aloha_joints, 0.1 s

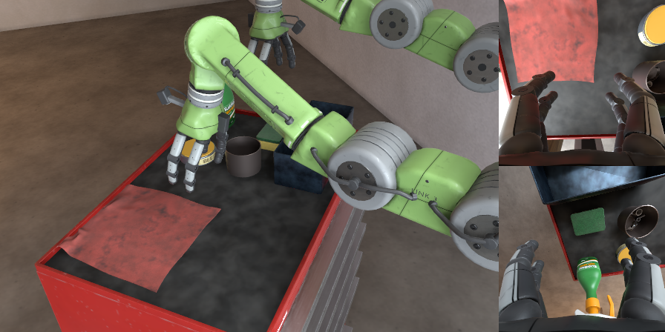R joints 10 52 41 18 123 145 32, 671 -305 1134, 0 1 -100, 18 98 1, 126, tips 18 -74 147, 18 74 147, -18 74 147, -18 -74 147. L joints -15 33 45 40 128 134 -128, 673 53 1095, 23 -1 -97, -5 -100 0, 91, tips 18 57 150, 18 -49 151, -18 -49 151, -18 50 151. Torso joints 781. Camera 257 683 1606, 36 -74 -57, -91 -41 -4
[-0.257, 0.583, 0.789, 0.697, 2.234, 2.330, -2.237, 0.72, 0.018, 0.057, 0.150, 0.018, -0.049, 0.151, -0.018, -0.049, 0.151, -0.018, 0.050, 0.151, 0.182, 0.913, 0.720, 0.312, 2.146, 2.524, 0.567, 1.00, 0.018, -0.074, 0.147, 0.018, 0.074, 0.147, -0.018, 0.074, 0.147, -0.018, -0.074, 0.147, 0.781]

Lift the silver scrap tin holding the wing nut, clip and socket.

[-0.356, 0.552, 0.743, 0.784, 2.264, 2.227, -2.100, 0.98, 0.018, 0.069, 0.147, 0.018, -0.070, 0.147, -0.018, -0.070, 0.147, -0.018, 0.070, 0.147, 0.247, 0.926, 0.729, 0.299, 2.124, 2.541, 0.555, 1.00, 0.018, -0.074, 0.147, 0.018, 0.074, 0.147, -0.018, 0.074, 0.147, -0.018, -0.074, 0.147, 0.781]
